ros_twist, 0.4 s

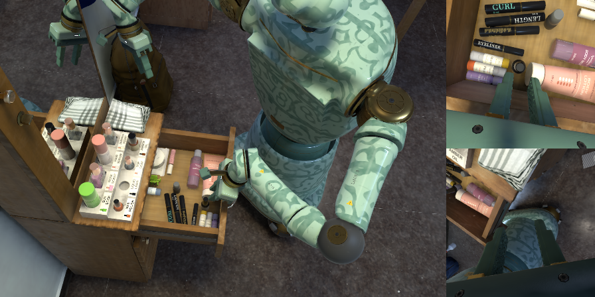R 408 -346 257, 1 41 -91, -7 -91 -41, 36. L 458 42 112, 25 -26 -93, -73 -68 0, 20. Base. Camera 801 358 1133, -39 -35 -85, -75 65 8

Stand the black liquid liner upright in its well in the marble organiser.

right_twist: {linear: {x: 0.000, y: 0.000, z: 0.000}, angular: {x: 0.00, y: 0.00, z: 0.00}}
right_gripper: {position: 0.036}
left_twist: {linear: {x: -0.002, y: 0.004, z: -0.017}, angular: {x: 0.00, y: 0.00, z: 0.00}}
left_gripper: {position: 0.020}
cmd_vel: {linear: {x: 0.000, y: 0.000}, angular: {z: 0.000}}
